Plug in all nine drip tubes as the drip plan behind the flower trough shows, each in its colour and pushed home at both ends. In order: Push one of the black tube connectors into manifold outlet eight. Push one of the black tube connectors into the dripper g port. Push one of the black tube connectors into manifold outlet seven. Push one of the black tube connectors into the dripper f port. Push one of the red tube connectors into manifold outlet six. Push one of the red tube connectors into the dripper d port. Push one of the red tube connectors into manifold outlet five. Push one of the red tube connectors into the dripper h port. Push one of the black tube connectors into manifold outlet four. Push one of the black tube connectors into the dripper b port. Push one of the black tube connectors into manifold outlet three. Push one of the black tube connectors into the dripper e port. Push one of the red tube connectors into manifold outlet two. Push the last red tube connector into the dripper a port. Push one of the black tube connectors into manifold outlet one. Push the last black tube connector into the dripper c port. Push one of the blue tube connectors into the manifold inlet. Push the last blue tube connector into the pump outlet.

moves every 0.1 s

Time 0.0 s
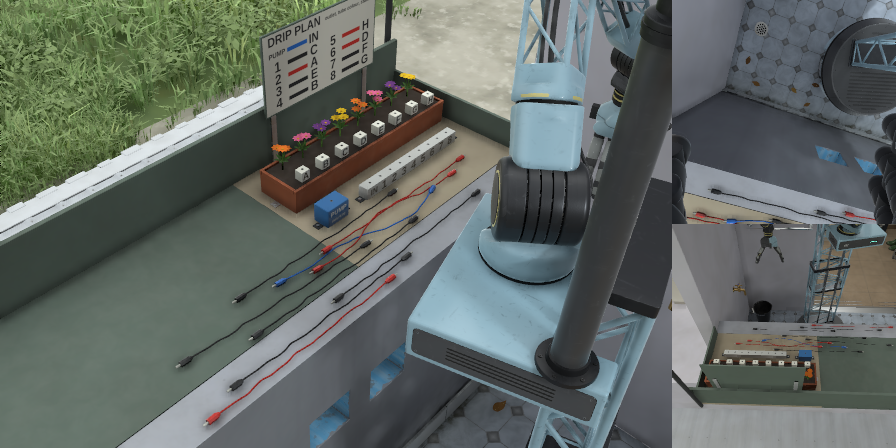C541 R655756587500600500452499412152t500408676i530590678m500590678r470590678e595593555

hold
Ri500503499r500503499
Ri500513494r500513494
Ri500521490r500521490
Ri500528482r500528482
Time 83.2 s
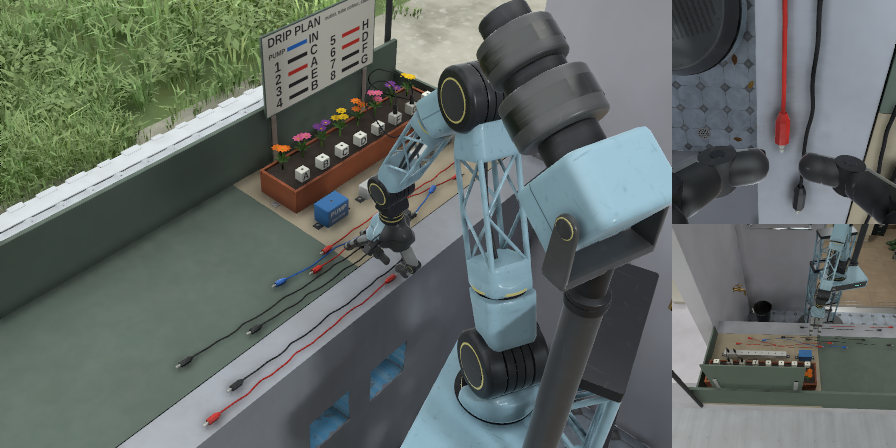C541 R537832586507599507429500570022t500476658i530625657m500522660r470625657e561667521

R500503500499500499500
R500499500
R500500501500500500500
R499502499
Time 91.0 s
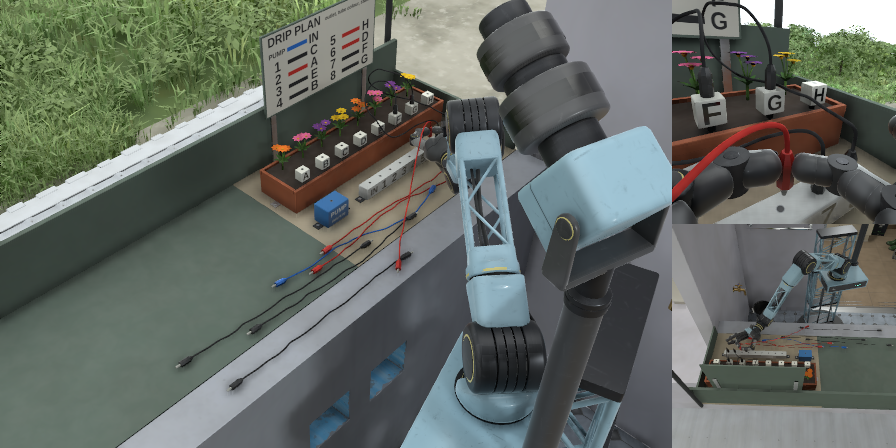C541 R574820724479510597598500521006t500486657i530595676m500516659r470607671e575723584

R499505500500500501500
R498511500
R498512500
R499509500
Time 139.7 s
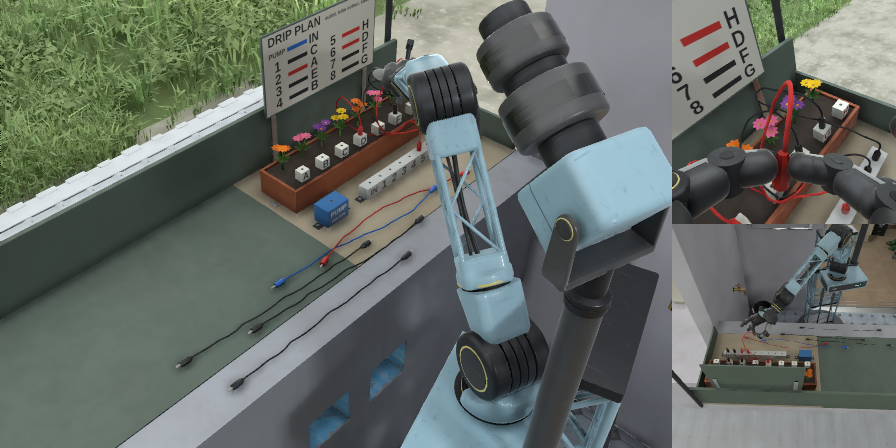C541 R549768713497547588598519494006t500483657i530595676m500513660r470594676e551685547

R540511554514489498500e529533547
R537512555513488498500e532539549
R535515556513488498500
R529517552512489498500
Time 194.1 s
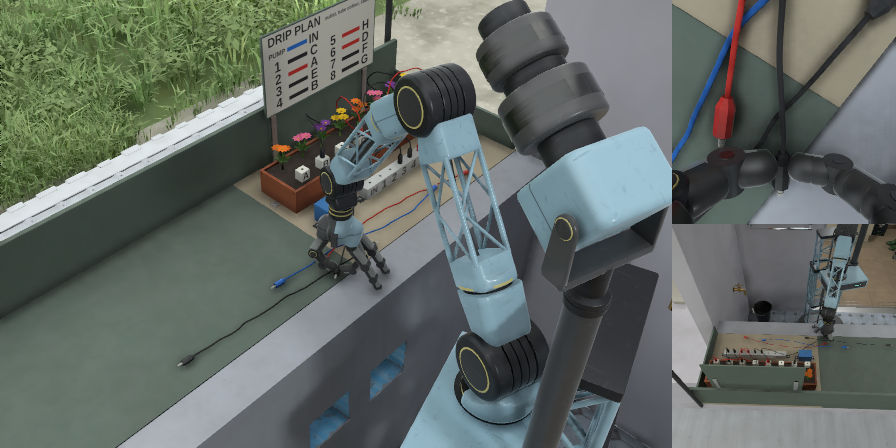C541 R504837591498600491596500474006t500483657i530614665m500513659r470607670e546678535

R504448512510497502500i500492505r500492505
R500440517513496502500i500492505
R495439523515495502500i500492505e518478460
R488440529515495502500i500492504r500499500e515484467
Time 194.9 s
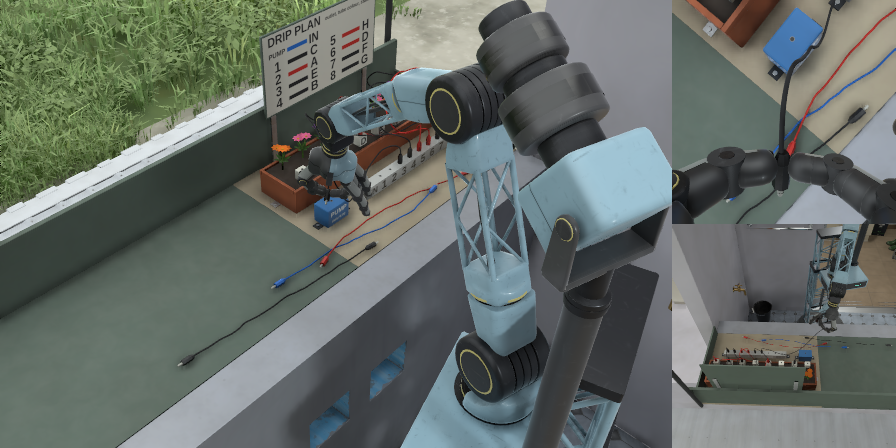C541 R496790613491595529599512489006t500483657i530597675m500513659r470599675e555664510

R478454544516495502500
R485459550516495501500
R496464555517495502500
R508472558517494502500
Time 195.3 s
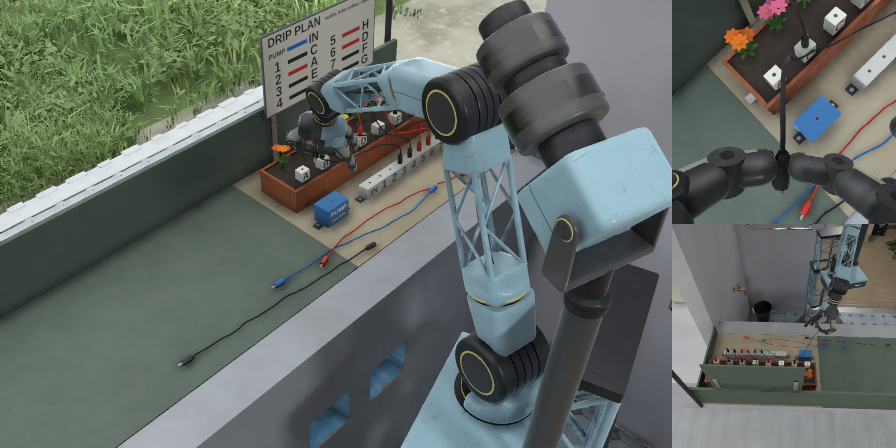C541 R490772634487586549599515500006t500483657i530595676m500513659r470597676e554664511

R519480560517495502500
R530490560517495502500e508505519
R536498558517495502500e511506522
R542504557518495502500e512507524
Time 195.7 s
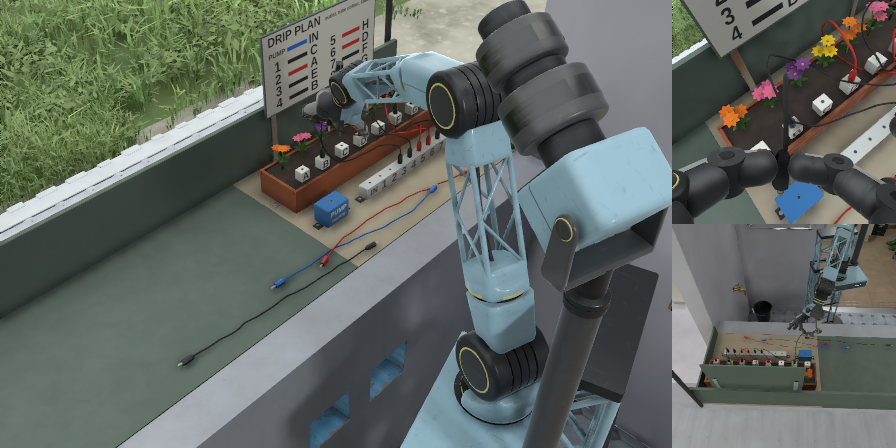C541 R500766659481573566598515512006t500483657i530595676m500513659r470597676e557667518

R542508555518495502500
R542511555518495502500
R542512557518495502500
R538515558518495501500
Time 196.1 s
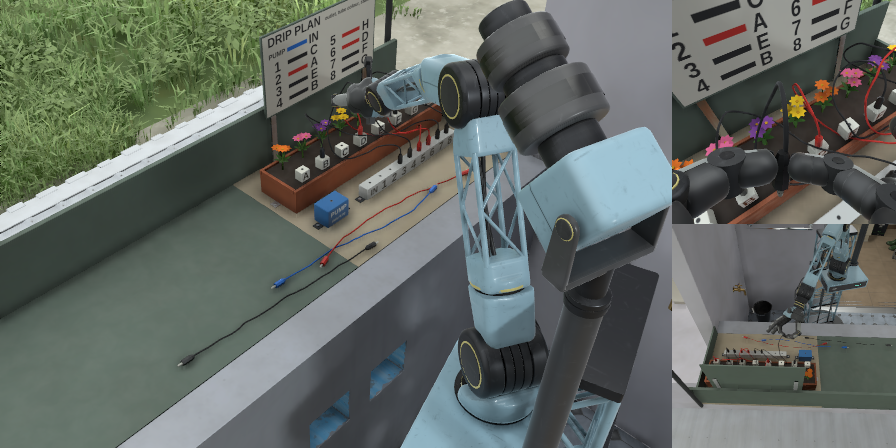C541 R517769683474555580597513523006t500483657i530595676m500513659r470597676e564672532

R534518558518495501500e507529548
R527522557518495502500e502535550
R523524555517495502500
R520528550516496502500
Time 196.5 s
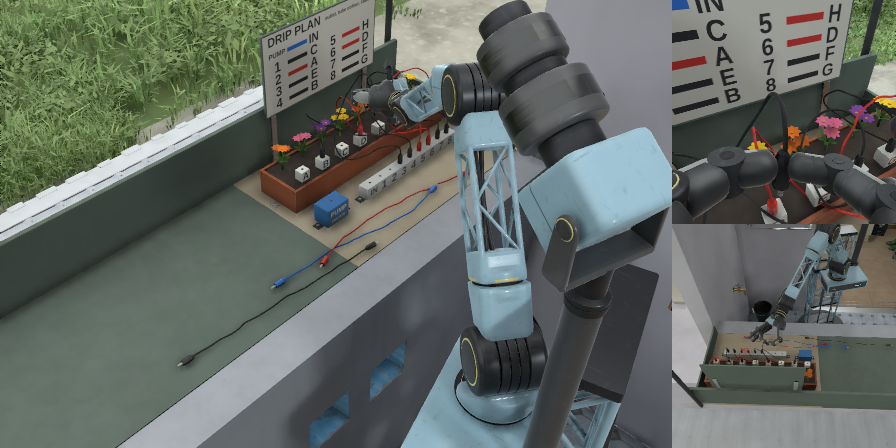C541 R529776707467534588594507532006t500483657i530595676m500513659r470597676e567686553

R515531545515496502500
R512536537515497502500
R509544526514497502500
R506546514511498501500
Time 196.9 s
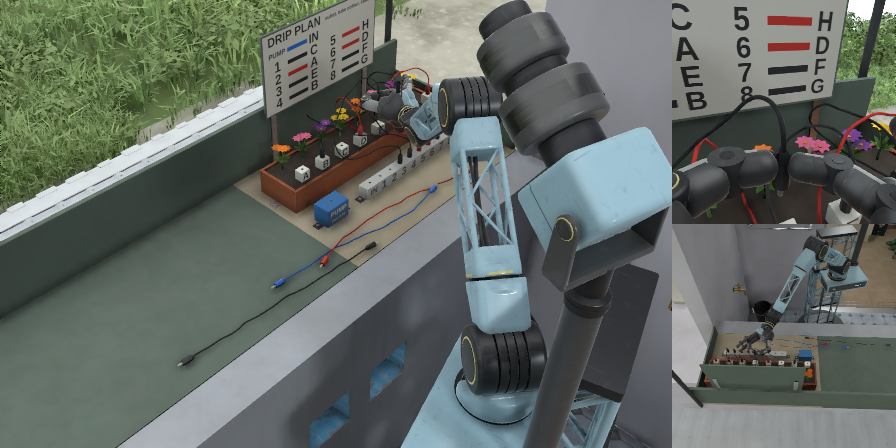C541 R534790723462516591592501539006t500483657i530595676m500513659r470597676e568705571

R503538505506499501500e494531522
R501525500e495518512
hold
R501504499
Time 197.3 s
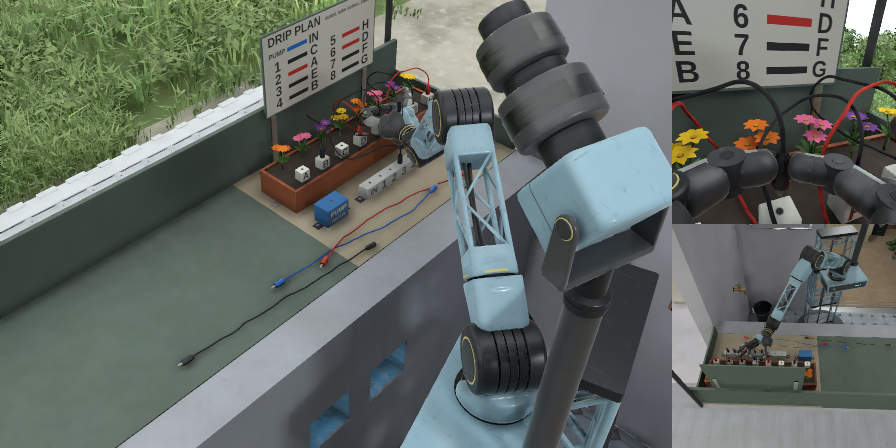C541 R535801724461511591592500540006t500483657i530595676m500513659r470597676e567714577

hold
hold
hold
R500504500
R501508501
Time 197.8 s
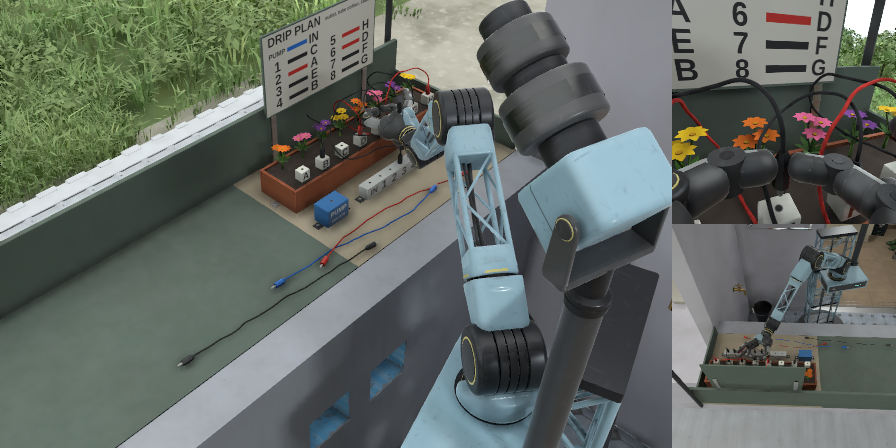C541 R535802724461511591592500539006t500483657i530595676m500513659r470597676e567714578

R501510501
R501509500
R498505498
R496502496
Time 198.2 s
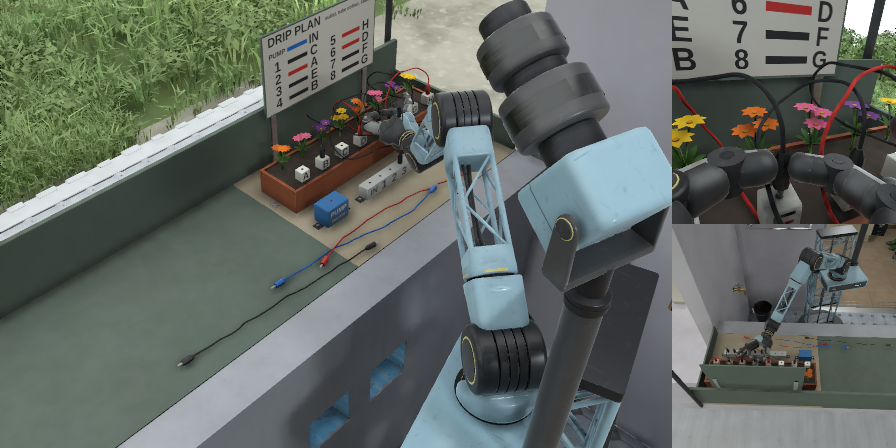C541 R535805724461511591592500539006t500483657i530595676m500513659r470597676e567716579

R495500495
R495500495
R494500495
R494500495
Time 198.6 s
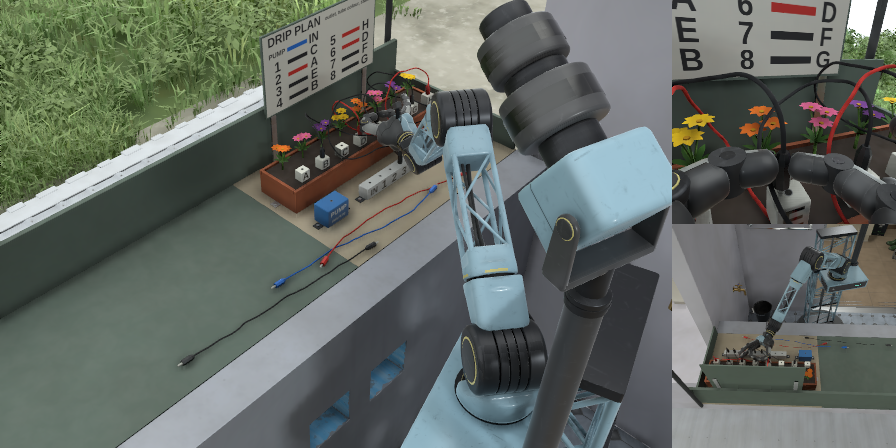C541 R533805722461511591592500540006t500484657i530595676m500513660r470597676e566715578

R495500497
hold
R501500504
R504499507
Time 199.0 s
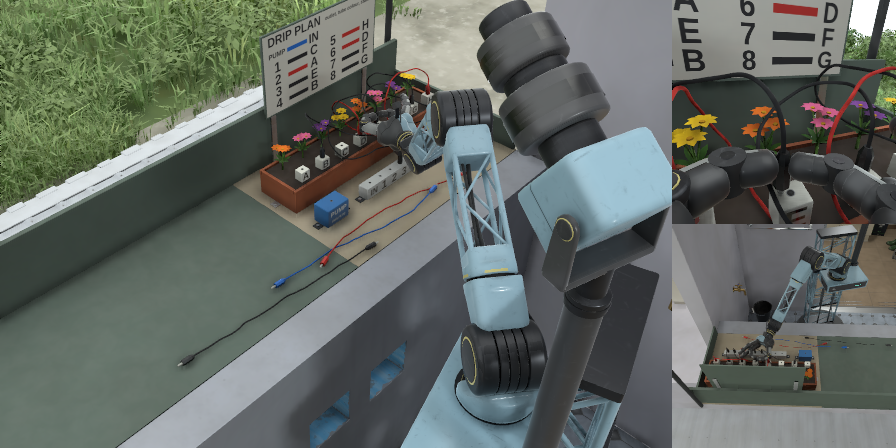C541 R533805722460511591592500540006t500484657i530595676m500513660r470597676e566715578

R505497507
R504496503
hold
R501499500
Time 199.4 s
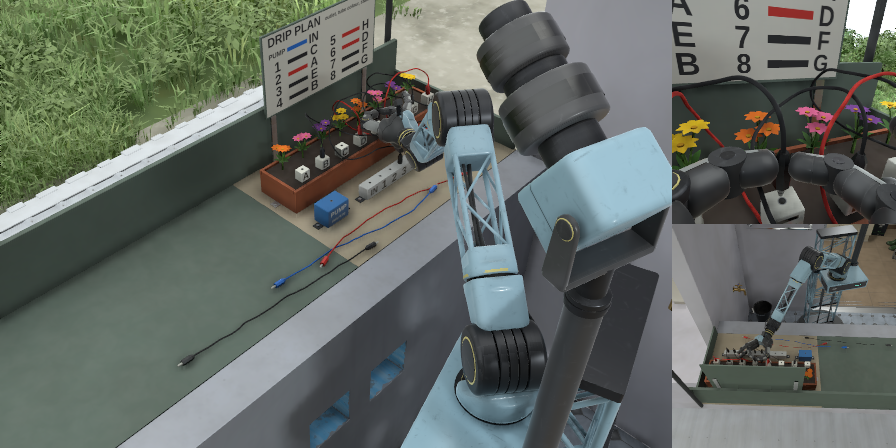C541 R534804724461511591592500540006t500484657i530595676m500513660r470597676e567715578

hold
hold
R501499499501500500500i500499500m500473481r500499500
R502500499
R502503499
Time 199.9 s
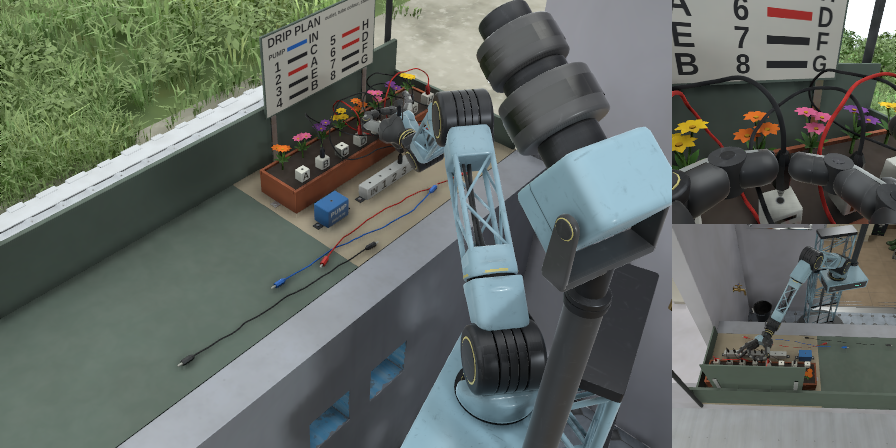C541 R535804724461510591592500540006t500484657i530594676m500513660r470596676e567715578

R501504500r500498500
R500505500
R500505500
R500505500
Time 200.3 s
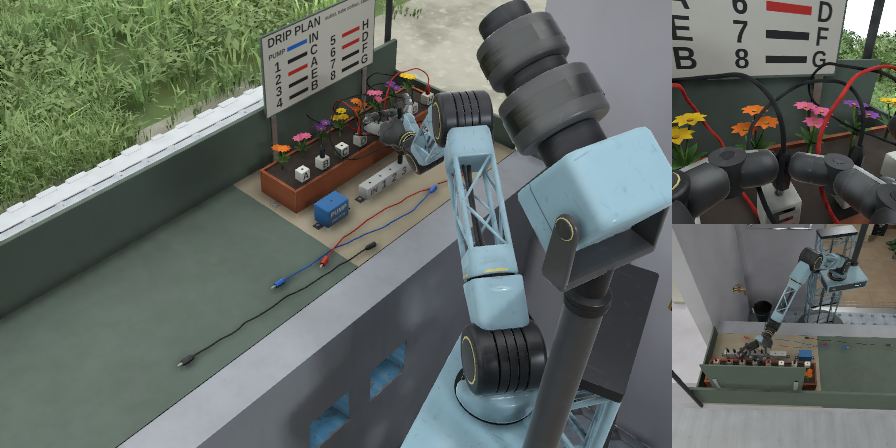C541 R535806724461510591592500540006t500484657i530594676m500513660r470594676e567717579

R500504500
R500504500
hold
hold
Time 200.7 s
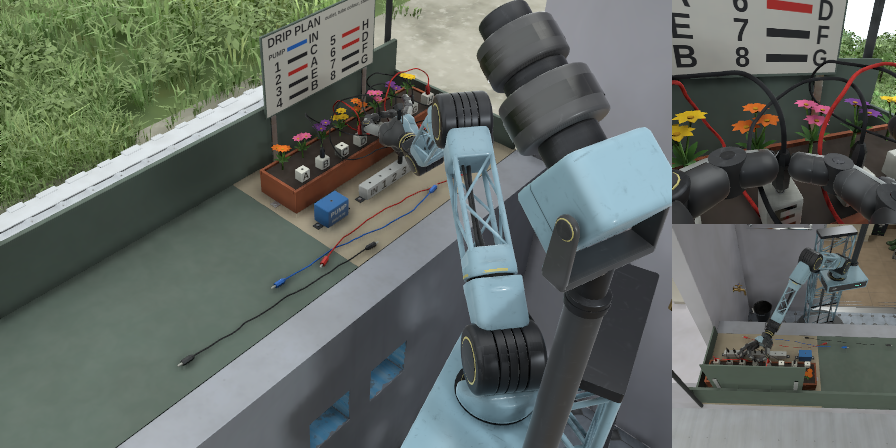C541 R535806724461510591592500539006t500484657i530594676m500513660r470594676e567717580

hold
R500505500500497500500
R500507500500493500500
R501510500
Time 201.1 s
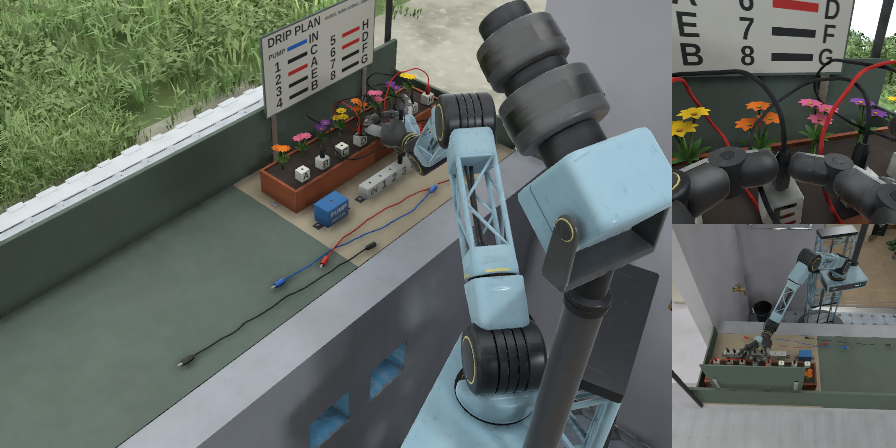C541 R535807724456510589590500544006t500484657i530594676m500513660r470594676e569718581

R500510500
R499512500
R500513500
hold
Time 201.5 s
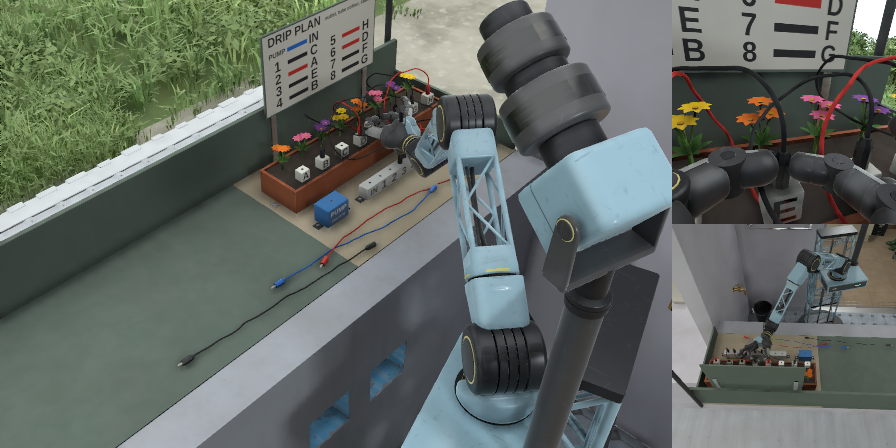C541 R535809724456509589589500545006t500484657i530594676m500513660r470595675e570720581

hold
hold
R499503500
R499498500
R499497500500499500500
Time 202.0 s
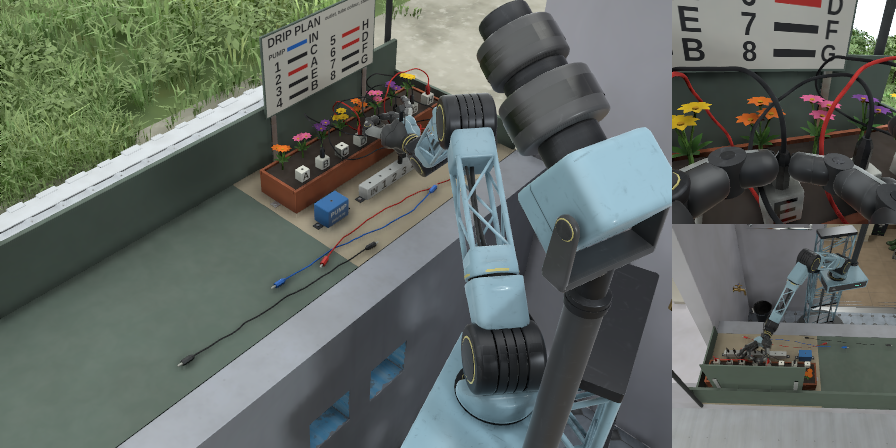C541 R535808724456510589589500545006t500484657i530594676m500513660r470595675e570719581

hold
hold
R500499500
R500501500t500516491i500501500m500473483r500499501
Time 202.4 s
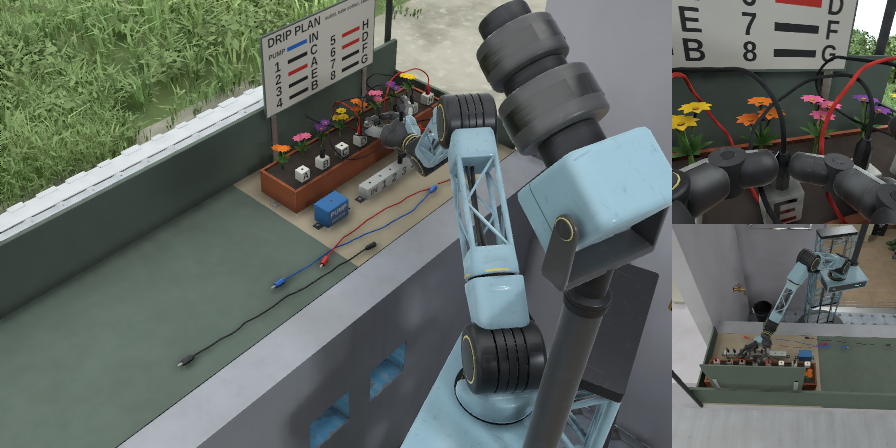C541 R535808724455510589589500545006t500484657i530594676m500513660r470595675e570719581

Rt500511494i500508496m500481488r500507497
Rt500501498i500520489m500496496r500520489
R499500500t500493501i500522487m500507500r500525484
R500499500t500492502i500521486m500509500r500519488
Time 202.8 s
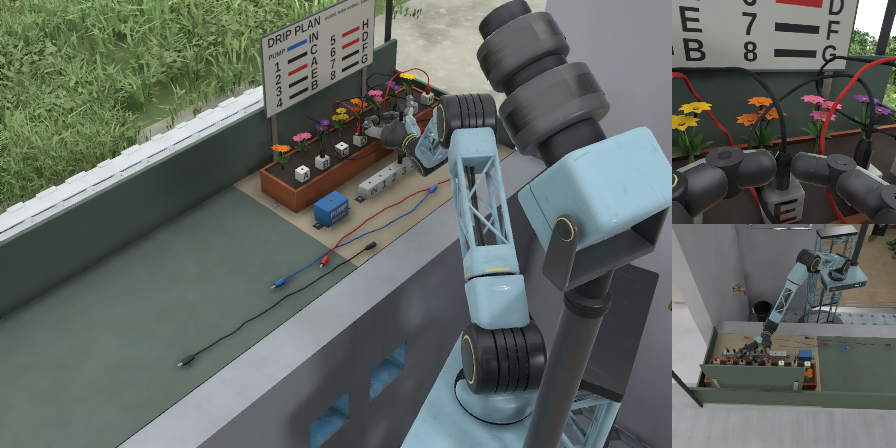C541 R535808724455510589589500545012t500481657i530614666m500516659r470615665e570719581

R500498499t500492502i500514489m500509501r500517486
R501497498m500505500r500511490
R504496490t500496500m500501500r500504497
R509492480r500502498
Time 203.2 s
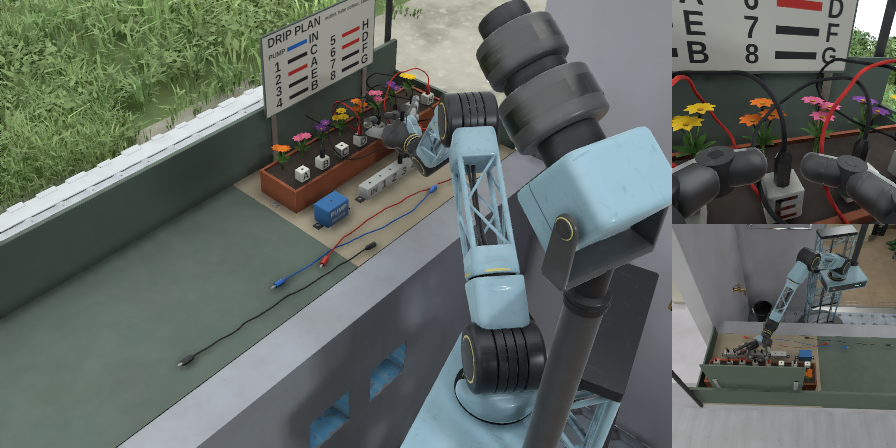C541 R536807721455510589589500545025t500475658i530624657m500523660r470625657e571717580

R516482470497502500500t500501500m500499500r500501499
R518472465493503500500r500499500e503454468
R514468464489505500500t500502500r500499501
R509468465486506500500
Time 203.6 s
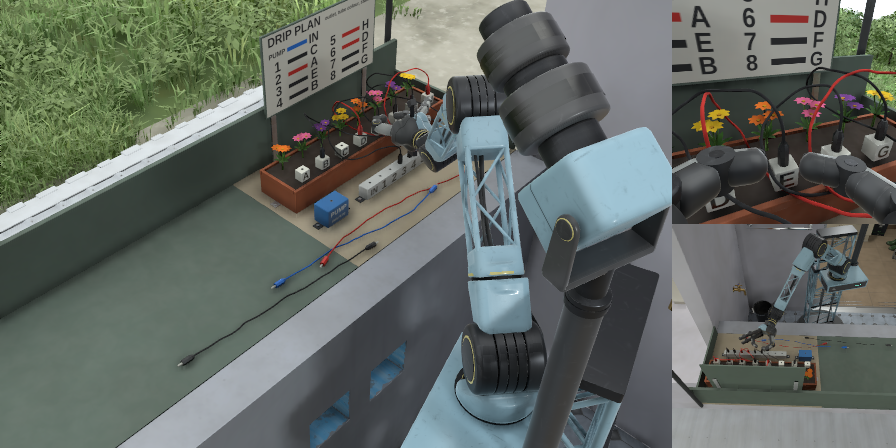C541 R542796707460520589592505540023t500476658i530624657m500522660r470625657e572701568

R505471464484506500500
R495480455482507500500
R484491445480508499500
R475501439478509499500
